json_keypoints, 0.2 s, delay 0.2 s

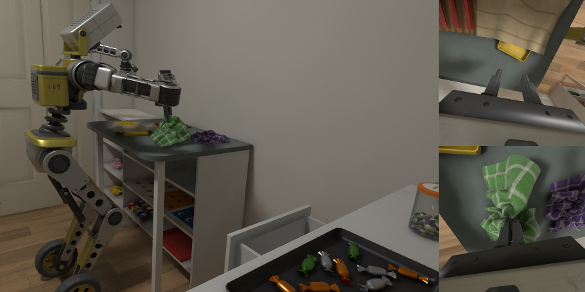R 413 -180 913, 12 0 -99, 99 -1 12, 4. L 401 290 1012, 0 0 -100, -100 0 0, 40. Base. Camera -371 -1454 1142, 65 73 -23, 76 -65 7
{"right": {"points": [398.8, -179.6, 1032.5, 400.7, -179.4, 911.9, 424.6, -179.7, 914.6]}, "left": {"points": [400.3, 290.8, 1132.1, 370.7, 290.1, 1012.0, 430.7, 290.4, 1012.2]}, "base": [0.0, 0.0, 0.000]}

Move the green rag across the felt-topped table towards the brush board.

{"right": {"points": [430.2, -146.3, 1061.6, 444.2, -146.5, 942.0, 465.1, -146.7, 946.3]}, "left": {"points": [400.2, 290.7, 1132.2, 370.6, 290.0, 1012.1, 430.6, 290.3, 1012.3]}, "base": [-0.2, 0.0, 0.000]}
